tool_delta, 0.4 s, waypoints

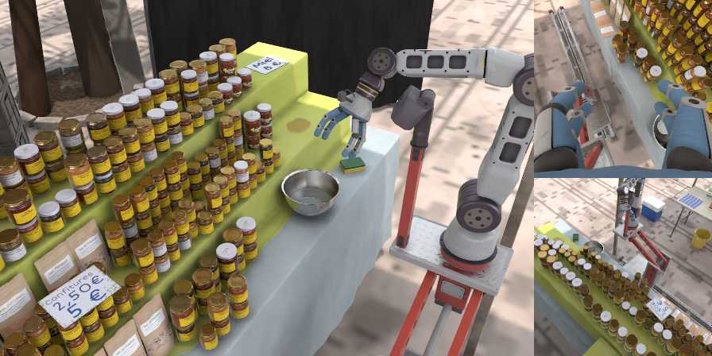R 169 810 1232, -51 80 -31, -56 -3 83, 102, tips 18 -61 148, 18 57 148, -18 57 148, -18 -57 148. Base. Camera 1313, -2 60 80, 100 3 0

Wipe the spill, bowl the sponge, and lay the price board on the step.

R428557456483502512478t500516501i500477499m500477499r500523499
